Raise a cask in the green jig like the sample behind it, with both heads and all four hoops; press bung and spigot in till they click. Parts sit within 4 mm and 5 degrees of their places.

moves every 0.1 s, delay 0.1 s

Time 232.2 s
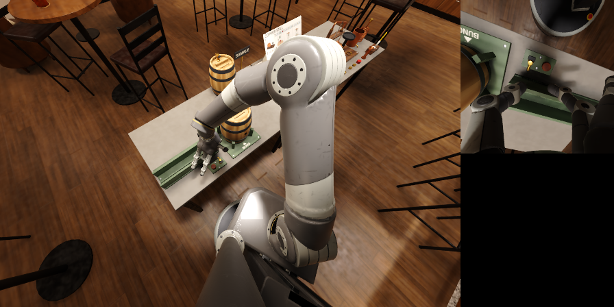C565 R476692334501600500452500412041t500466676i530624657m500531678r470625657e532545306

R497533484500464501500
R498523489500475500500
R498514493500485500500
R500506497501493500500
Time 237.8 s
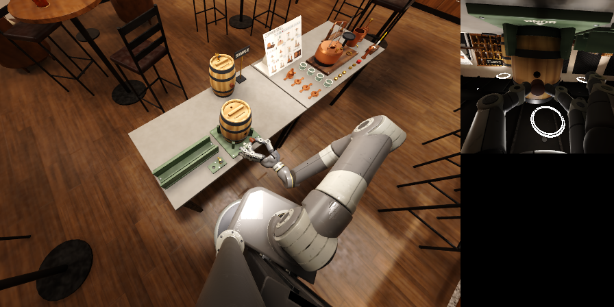C565 R535694355437499578422500437022t500477675i530600675m500522677r470595676e615603311

R491500512498499499500t500535482m500446465r500499500
R490500514498499499500
R490500513
R491500511
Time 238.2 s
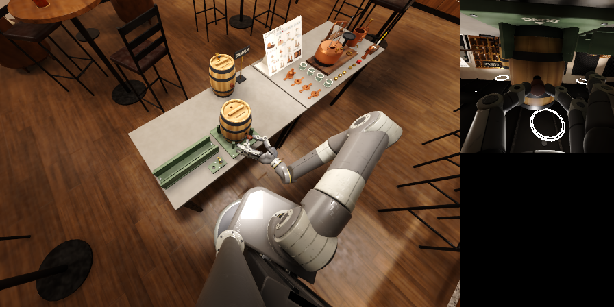C565 R531694360436502577423500436022t500477675i530600675m500522677r470594676e612601313

R493500509
R494500508
R494500507
R495500506
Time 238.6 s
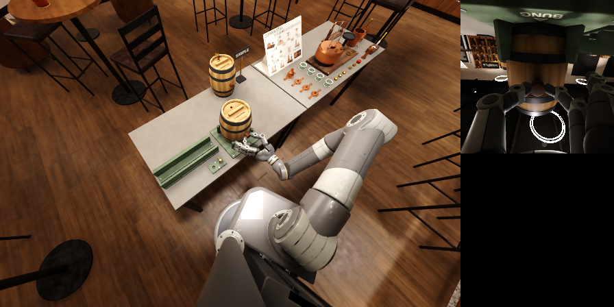C565 R528694364436502577423500436022t500477675i530600675m500522677r470594676e610601316

R495500506
R495500506
R496500505
R497500504
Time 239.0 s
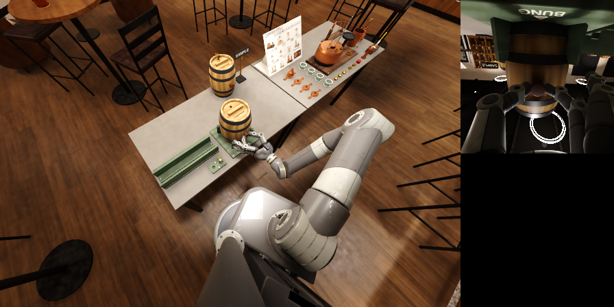C565 R527694366436502577423500436022t500477675i530600675m500522677r470594676e608602317

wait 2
R498500502t500524490m500461481
R499500501t500506498m500490497
R500500500t500499500m500501500
R501500499t500498500m500502500
R501500498t500497500m500502500
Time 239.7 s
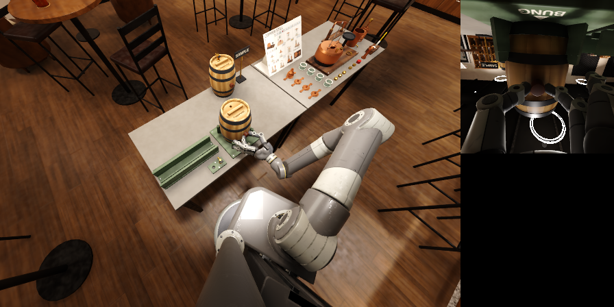C565 R527694366436502577423500436025t500476675i530600675m500524678r470594676e608602317

R502500498t500495500i500503498m500504500r500504498
R504500495t500492500i500514492m500507500r500515492
R506499491i500519487m500506500r500517491
R508499485498499499500t500495501i500517488m500503500r500516490
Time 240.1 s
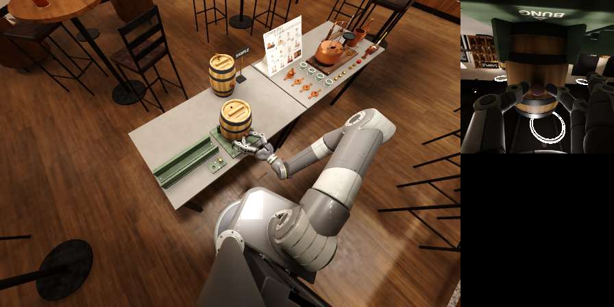C565 R528694364436502577423500436034t500471675i530604673m500528678r470599674e609602316

R508498480494498497500i500510492r500515490
R502497475488496495500r500512491
R495496473483495493500r500510493
R487496475478494490500i500504496e472438497
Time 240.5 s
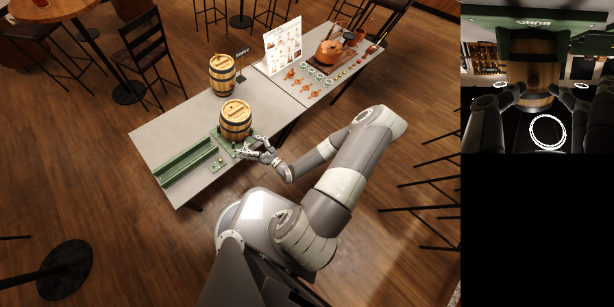C565 R530694356434512574425497434042t500466676i530620661m500531678r470619662e609593314

R481495478475494487500t500503500m500498500r500503497e471432487
R476497481475495485500t500505500i500503497m500495500e463433486
R473499483476496483500t500505500r500501499e444435490
R472500488478498481500t500501500m500499500e430440490
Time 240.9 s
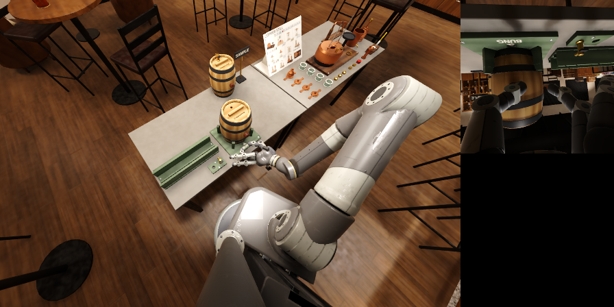C565 R523693346434547559429486431039t500468676i530621661m500530678r470624657e596566311

R472501491481499480500t500510497i500502498m500486496r500498502e426449487
R472502493482499480500t500502500i500504497m500498500r500501500
R473502494483500480500t500511497i500502498m500484495r500497503
R473502495484500481500t500498501i500504496m500505502r500501499
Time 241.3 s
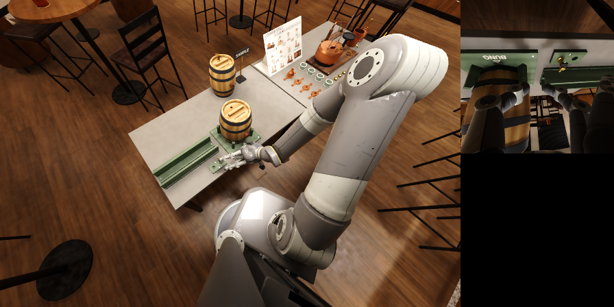C565 R512695340452579538426487434023t500474675i530621661m500521676r470624658e566544306

R472503495484500482500
R472504497485500483500
R472506498486500484500
R471508498488500485500
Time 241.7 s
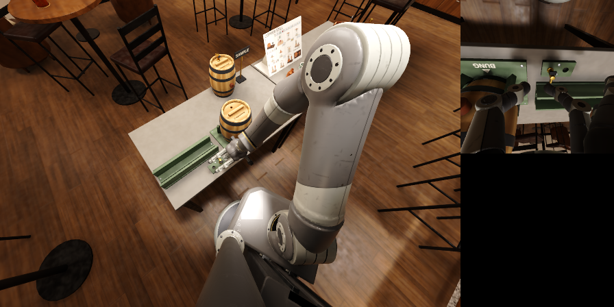C565 R500697337475595518423492436027t500474675i530624657m500524678r470624657e542538301

R470509499490500486500
R471510500492500488500
R479509500495501492500
R488506500497501495500
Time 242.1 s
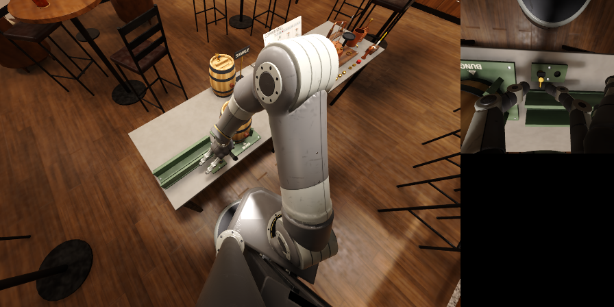C565 R488700336495600503423498437029t500473676i530625657m500525678r470625657e524544302

R495502500
hold
hold
hold
R501504500
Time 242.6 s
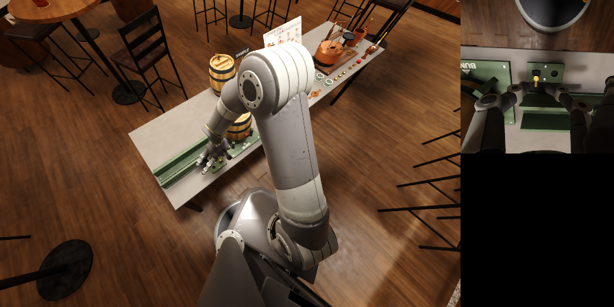C565 R485702336500600500422500438029t500473676i530625657m500525678r470625657e519546303

R501509500500499500500
R501516500
R501520500
R501520500
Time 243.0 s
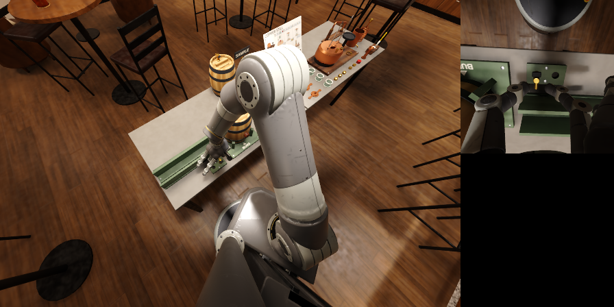C565 R485706336500600500422500437029t500473676i530625657m500525678r470625657e518549305

R501516500t500504500m500496500
R501511500m500495500
R500506500t500504500m500495500
Rt500504500m500495500
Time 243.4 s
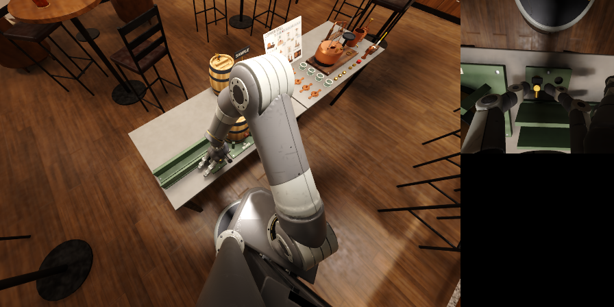C565 R485713336500600500422500437024t500475676i530625657m500523678r470625657e515554308

Rt500504500m500495500
Rt500504500m500495500
Rt500504500m500495500
Rt500499500m500495500
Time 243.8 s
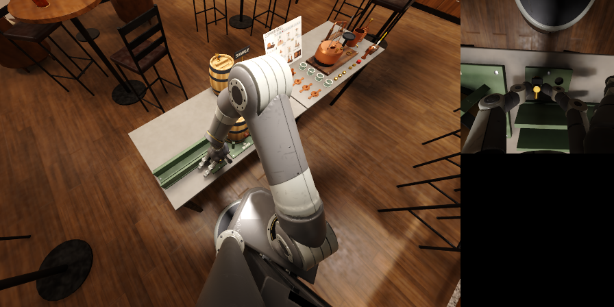C565 R485714336500600500422500437015t500479676i530625657m500517678r470625657e515554309

Rt500506498i500499501m500490496r500499501
Rt500514494i500494505m500479489r500494505
Rt500522490i500493506m500469483r500493506
Rt500523490i500492506m500469483r500492506
Ri500492506m500469483r500492506
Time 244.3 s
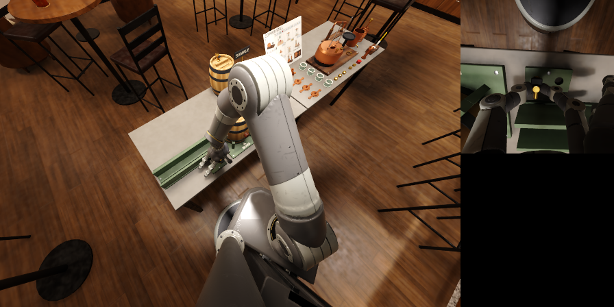C565 R485714336500600500422500437009t500481675i530620660m500513677r470620660e515554309

R501499500t500520491i500492506m500471485r500492506
R501497500t500516493i500492505m500476488r500492505
R500492500i500492505r500492505
R500486500i500492505r500492505
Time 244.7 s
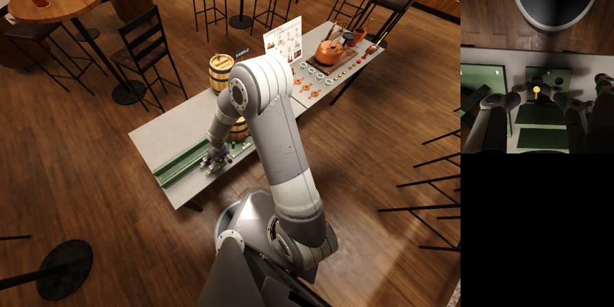C565 R485713336500600500422500437009t500481675i530611667m500514677r470611667e515554308

R501476503i500492505m500475488r500492505
R502466506t500518492i500492505m500472486r500492505
R504457510t500522490i500492504m500467482r500492504
R504450514t500525488m500462478
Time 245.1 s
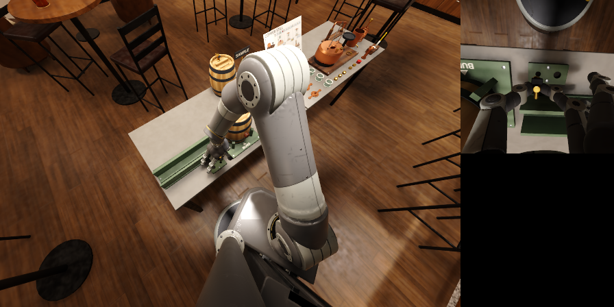C565 R486703337500600500422500437009t500481675i530602673m500514677r470601673e520547304

R504445517t500529485i500496502m500458473
R505443518t500532483m500454469r500498501
R505442519t500535480i500498501m500450464
R505442519
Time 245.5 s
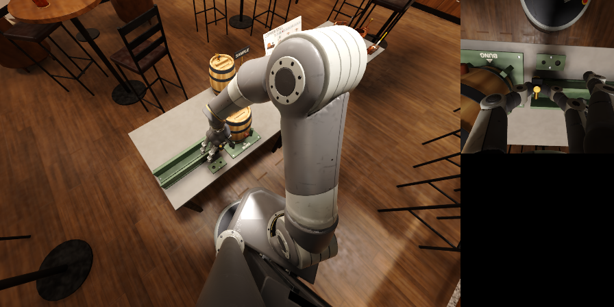C565 R488680344500600500423500437008t500482675i530596676m500514677r470596676e531536295

R505443519r500499500
R505444520
R506449524
R508457530
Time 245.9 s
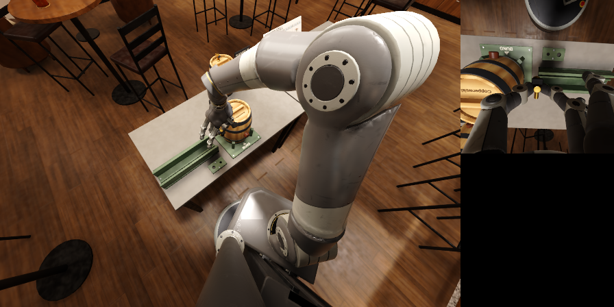C565 R490654353499600500423500437008t500483674i530594677m500514677r470594676e537529286

R511472539
R513486547
R514499554
R515506556e496526536
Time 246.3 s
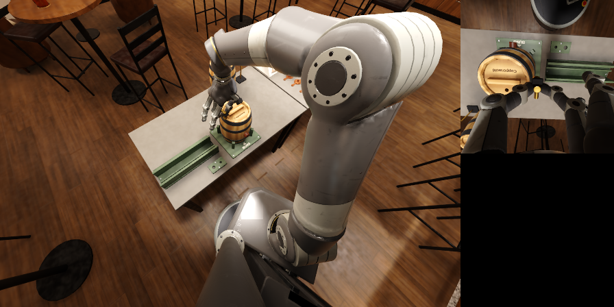C565 R494641369500600500423499437008t500483674i530594677m500514677r470594676e539532291

R515510552501499500500
R512510543
R509508530
R505505518
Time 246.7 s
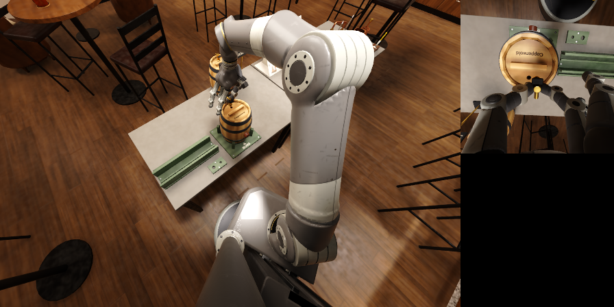C565 R500644391500600499423499436008t500483674i530594677m500514677r470594676e538543306

R502502508
hold
hold
hold
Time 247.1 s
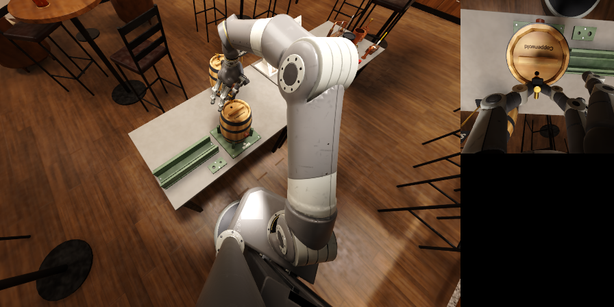C565 R502646396500600500423500436008t500483674i530594677m500514677r470594676e538547309

R500502500
R501506500499500501500
R501512500498500502500
R501515500498500503500
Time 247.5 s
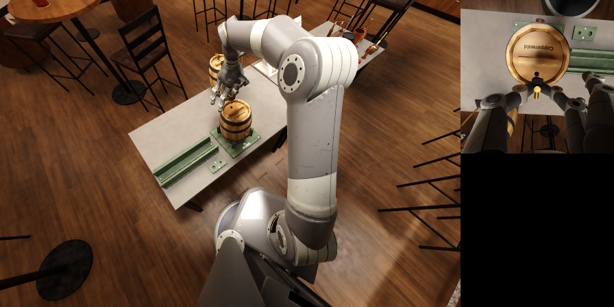C565 R502647396499600500423499436008t500483674i530594677m500514677r470594676e538547310

R500514500
R500512499499500501500
R500510499
R500508500
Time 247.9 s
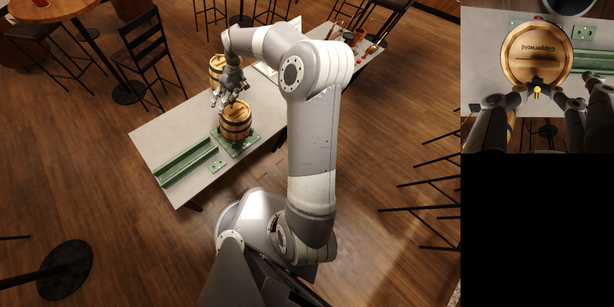C565 R502653396496600497423495436008t500483674i530594677m500514677r470594676e540550313

R501505500
R501505500
hold
Rt500533482
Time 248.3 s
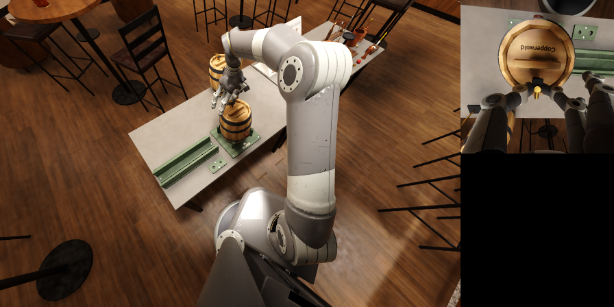C565 R502655397496600497423495436008t500483674i530594677m500514677r470594676e540551313

hold
hold
R501506499
R500508499
R500511500
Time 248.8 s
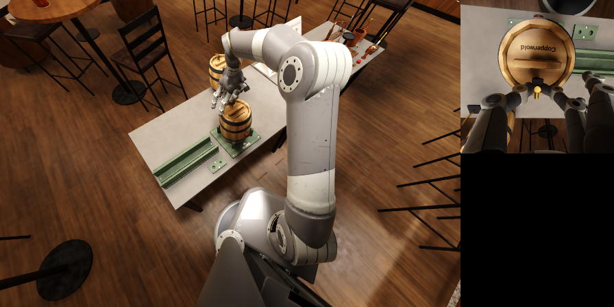C565 R502655397496600497423495436008t500483674i530594677m500514677r470594676e540551313

R501513500
R501515499
R501516499
hold
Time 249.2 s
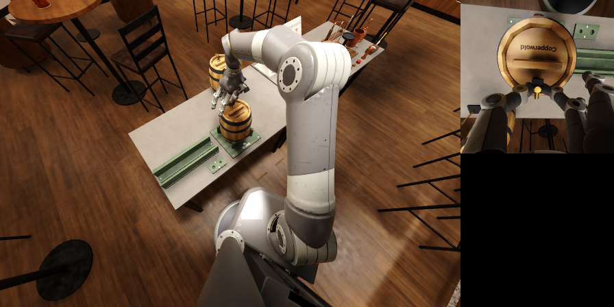C565 R501656397496600498423496436007t500484674i530594677m500514677r470594676e539551314

hold
R501516499
hold
R501514500
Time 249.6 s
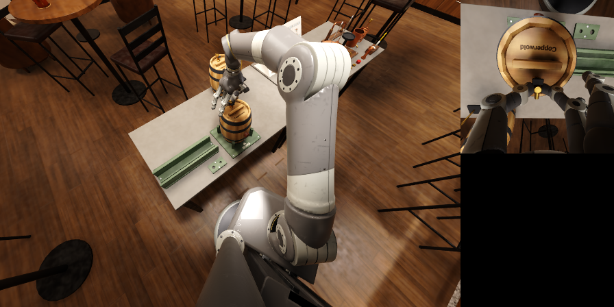C565 R501657397496600498423496436007t500484674i530594677m500514677r470594676e539551315

R501514499
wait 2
R500513499t500517493m500471486
R500511499t500499500m500499500
R500508499t500498500m500501500
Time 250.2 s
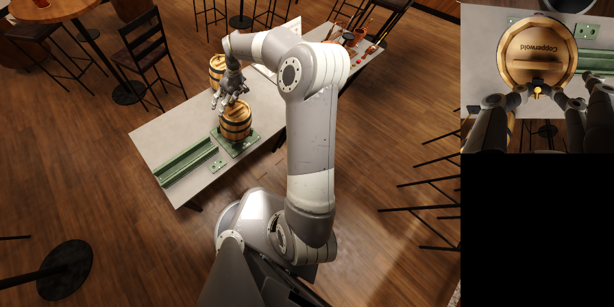C565 R501657397496600498423495436008t500484674i530594677m500515677r470594676e539552315

R500505499t500497500m500502500
R501498500t500497500m500502500
R501493499t500491501i500509496m500509500r500509496
R500493500t500480501i500517491m500519500r500519490
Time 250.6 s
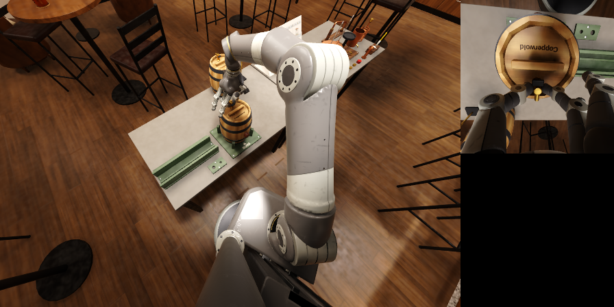C565 R502658396496600497423495436014t500480674i530594677m500518677r470594676e540552314

R500494501t500478502i500523486m500521501r500520489
R500488500t500484501i500519487r500517488
R501481499i500512491r500512490
R504477495i500508493r500509492
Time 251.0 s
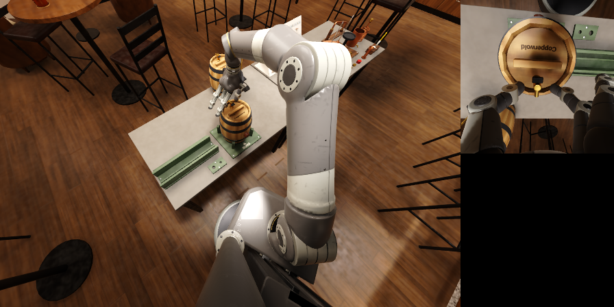C565 R502654396496600497423495436053t500461676i530616664m500537678r470615665e540550313

R509477489
R516480480500500499500
R522484472m500501500r500502499
R527489465501501499500i500501499
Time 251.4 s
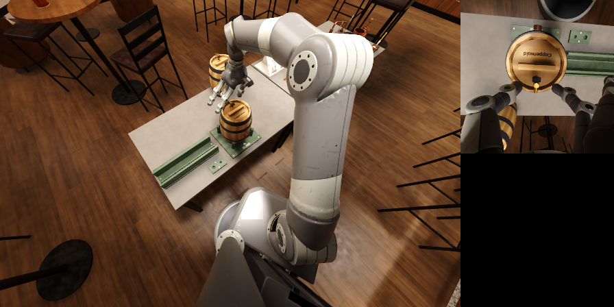C565 R506645392497600497423496436059t500458676i530624658m500540678r470623658e542543306

R531492461501501499500
R532492460500500498500
R530492461500500498500
R527493465
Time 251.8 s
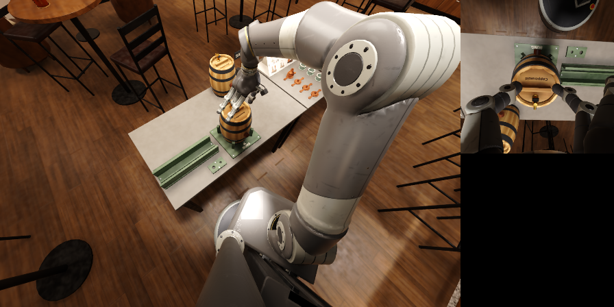C565 R519641375498600500423498437059t500458676i530624657m500540678r470625657e548531290

R524494470500501499500
R517496479
R510497488
R504499495
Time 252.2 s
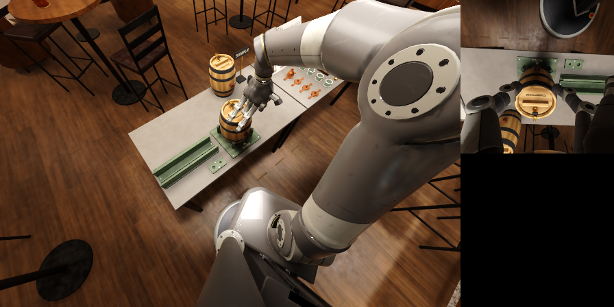C565 R529638362500600501422500437059t500458676i530625657m500540678r470625657e551524277

hold
hold
hold
hold
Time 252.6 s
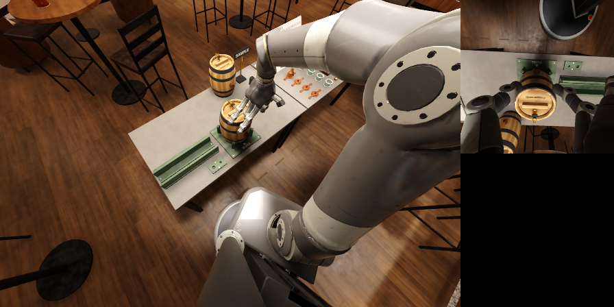C565 R530638361500600500422500437059t500458676i530625657m500540678r470625657e551523275

hold
hold
hold
hold
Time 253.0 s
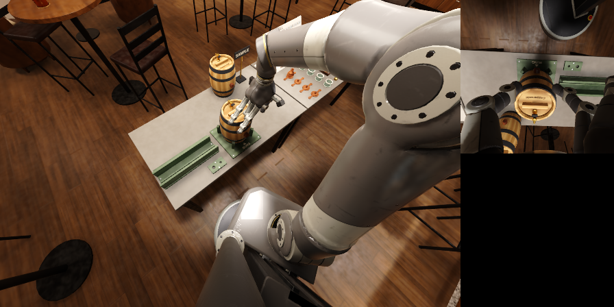C565 R530638361500600500422500437059t500458676i530625657m500540678r470625657e551523275

hold
hold
hold
hold
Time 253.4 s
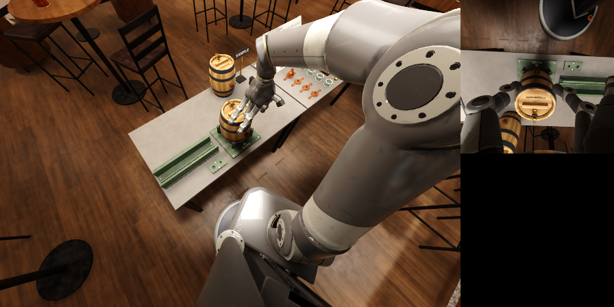C565 R530638361500600500422500437059t500458676i530625657m500540678r470625657e551523275

done
